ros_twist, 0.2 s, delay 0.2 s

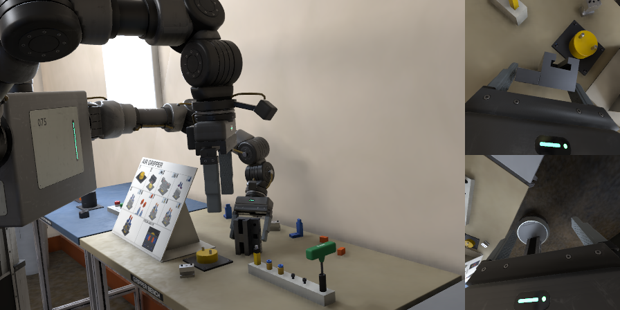R 562 -293 332, 0 0 -100, 0 -100 0, 110. L 510 364 54, -16 -57 -81, -96 28 0, 94. Base. Camera 704 -1038 500, -16 98 -14, 99 15 -7

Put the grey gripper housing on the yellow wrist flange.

right_twist: {linear: {x: 0.000, y: 0.000, z: 0.000}, angular: {x: 0.00, y: 0.00, z: 0.00}}
right_gripper: {position: 0.110}
left_twist: {linear: {x: -0.004, y: -0.021, z: 0.018}, angular: {x: 1.13, y: -0.31, z: 0.00}}
left_gripper: {position: 0.094}
cmd_vel: {linear: {x: 0.000, y: 0.000}, angular: {z: 0.00}}
